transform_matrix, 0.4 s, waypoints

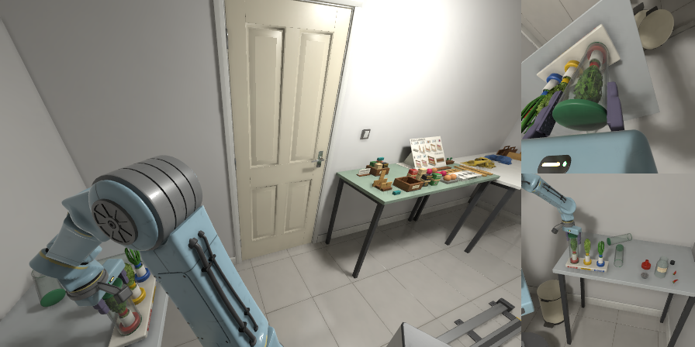R 465 109 1035, 0 0 -100, -56 83 0, 65. Base. Camera -9 107 1541, 48 -76 -43, -84 -54 0
matrix: -0.831 -0.556 -0.003 0.465 -0.556 0.831 -0.004 0.109 0.005 -0.002 -1.000 1.035; gripper: 0.065
base: 0.000 0.000 0.000

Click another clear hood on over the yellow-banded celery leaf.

matrix: -0.872 -0.482 0.086 0.488 -0.481 0.876 0.026 0.112 -0.088 -0.018 -0.996 1.097
